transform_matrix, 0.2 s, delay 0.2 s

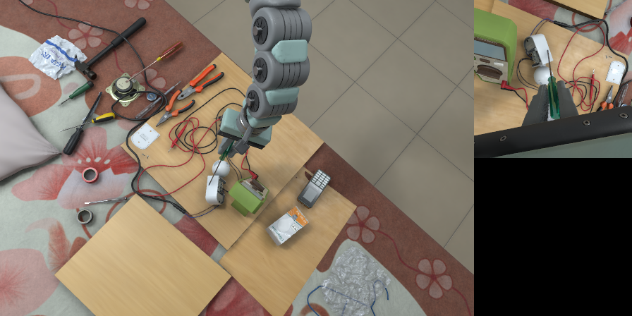R 349 92 171, 24 -11 -96, 62 -75 24, 17. Base. Camera 601 297 1013, -29 -19 -94, -77 62 11
matrix: 0.748 0.617 0.244 0.349 0.654 -0.749 -0.109 0.092 0.115 0.241 -0.964 0.171; gripper: 0.017
base: 0.000 0.000 0.000

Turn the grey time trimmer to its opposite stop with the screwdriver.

matrix: 0.748 0.623 0.230 0.358 0.655 -0.747 -0.109 0.083 0.104 0.232 -0.967 0.164; gripper: 0.001
